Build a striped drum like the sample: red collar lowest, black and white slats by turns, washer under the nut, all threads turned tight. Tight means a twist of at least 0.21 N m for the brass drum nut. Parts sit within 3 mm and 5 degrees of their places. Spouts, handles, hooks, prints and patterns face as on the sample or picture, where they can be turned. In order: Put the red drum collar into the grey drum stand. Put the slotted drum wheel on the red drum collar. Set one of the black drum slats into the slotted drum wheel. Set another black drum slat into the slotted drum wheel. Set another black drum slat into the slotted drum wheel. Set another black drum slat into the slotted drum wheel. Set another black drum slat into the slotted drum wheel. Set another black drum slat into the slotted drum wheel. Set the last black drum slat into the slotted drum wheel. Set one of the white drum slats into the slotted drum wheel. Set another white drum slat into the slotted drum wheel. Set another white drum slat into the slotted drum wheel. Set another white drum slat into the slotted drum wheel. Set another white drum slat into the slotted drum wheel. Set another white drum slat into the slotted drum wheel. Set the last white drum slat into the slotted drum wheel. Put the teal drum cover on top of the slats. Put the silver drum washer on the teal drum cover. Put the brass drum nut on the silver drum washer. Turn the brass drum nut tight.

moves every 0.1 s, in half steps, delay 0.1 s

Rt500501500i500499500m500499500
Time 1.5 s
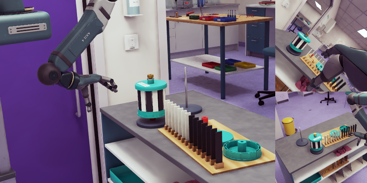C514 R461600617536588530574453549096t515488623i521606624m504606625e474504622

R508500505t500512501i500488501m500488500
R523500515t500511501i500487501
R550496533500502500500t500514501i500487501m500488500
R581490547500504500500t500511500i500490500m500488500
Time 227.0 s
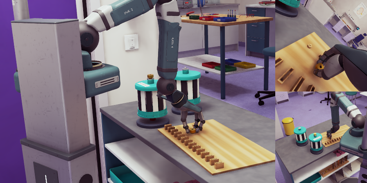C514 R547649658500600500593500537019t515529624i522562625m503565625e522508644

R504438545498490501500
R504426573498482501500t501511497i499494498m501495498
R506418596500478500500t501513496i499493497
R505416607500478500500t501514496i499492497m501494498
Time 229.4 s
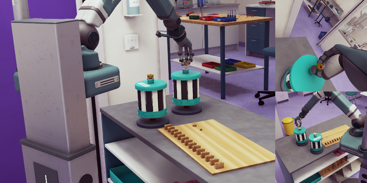C514 R551595743501600500564499577019t516530624i521562625m504565625e491487665

R497512499499498498500
R498512501m500493497
R500510500t500509498i499495499m500495498
hold
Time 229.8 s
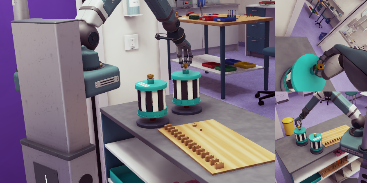C514 R550598743502600500562498578019t516530624i521562625m504565625e491488666

Ri499496499
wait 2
Rt500505499i500498500m500497499
Rt500501500i501500500m500499500
Rt500498500i500502500m500502500
R500500500t500496500i500504500m500504500
R500490500t500489500i499513500m500511500
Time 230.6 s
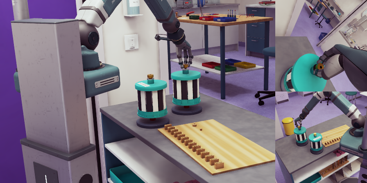C514 R550598743502600500562498578022t516528624i521563625m504566625e491489666

R500480500497496499500t500487500i500516500m500512500
R501472502485480495500t500491500i500511500m500508500
R500472504471462490500
R498480505459442487500
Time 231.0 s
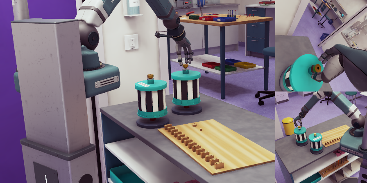C514 R550594743505600494555503584046t515516624i521577625m504577625e491487665

R498486505454430485500
R500488504453424488500
R499490503453420489500
R498490501457418493500
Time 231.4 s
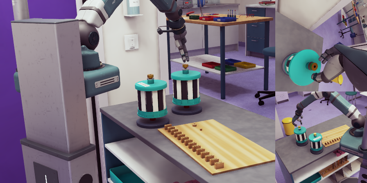C514 R551591743524592469510529595047t515516624i521577625m504577625e491491668

R500492500458416496500
R501494497461416499500
R503496497465414502500
R504496494466416506500
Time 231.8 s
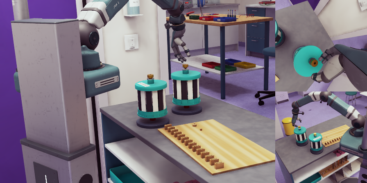C514 R551589742547582466459554573047t515516624i521577625m504577625e493498673

R506498493470420511500
R502500495478436510500
R499502498486454507500
R497500499493476505500
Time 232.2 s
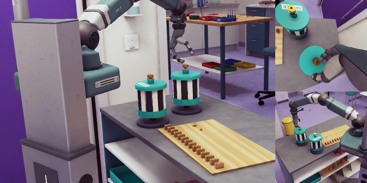C514 R552589742556580478427561532047t515516624i521577625m504577625e495506678

R499500498
hold
hold
Rt500501500
Rt515506501i501511500m500504501
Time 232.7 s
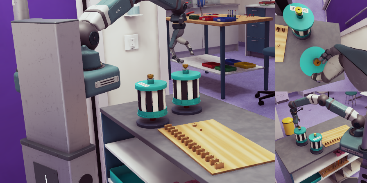C514 R552589742557580480424560526047t515516624i521577625m504577625e495508678

Rt541528493i502533495m500520502
Rt552550477i504554481m500544498
Rt538566460i504549476m501560485
Rt500567454i504535476m501550480
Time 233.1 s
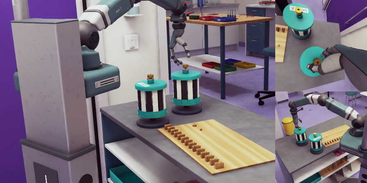C514 R552589742557580480424560526049t542529624i522598624m504589628e495508678

Rt486545468i502516486
Rt487522483i501505495m500515487
Rt495505496i500492506m500504496
Rt502498502i498470515m500484509
